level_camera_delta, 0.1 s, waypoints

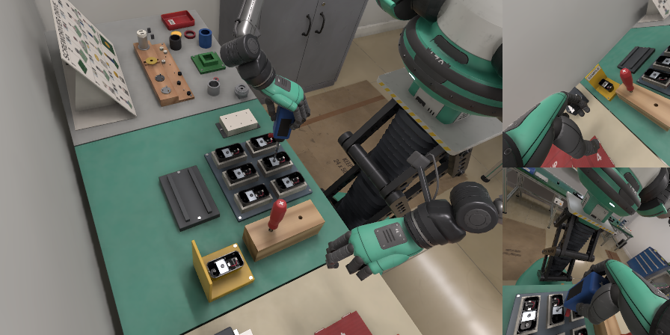R 150 586 597, 11 99 4, 99 -11 -10, 36, tips 13 21 124, 24 70 125, 4 73 125, -13 65 121, -27 67 109. L 251 573 238, 0 100 3, 98 0 20, 54, tips 15 -12 124, 23 -81 125, 6 -81 126, -10 -40 66, -21 -40 59. Base. Camera 1584, 9 80 59, 99 -11 0

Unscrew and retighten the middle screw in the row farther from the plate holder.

R503498501499580499485t506542484i497477492m500485495r501497499l500500500 L501500500500500500501t500501500i500500500l500500500 B500500500
